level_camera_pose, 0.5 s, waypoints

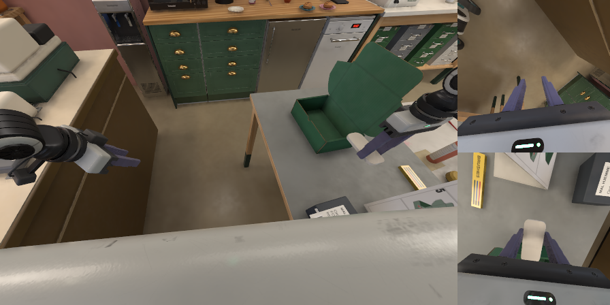R 470 423 274, 1 100 -1, -98 0 -21, 55. L -319 418 250, 7 92 39, -83 -17 54, 44. Base. Head -5 57. Camera 547, 0 84 54, 100 0 0
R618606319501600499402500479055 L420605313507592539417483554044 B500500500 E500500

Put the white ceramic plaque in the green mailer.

R612611360501600500402501479045 L420605312
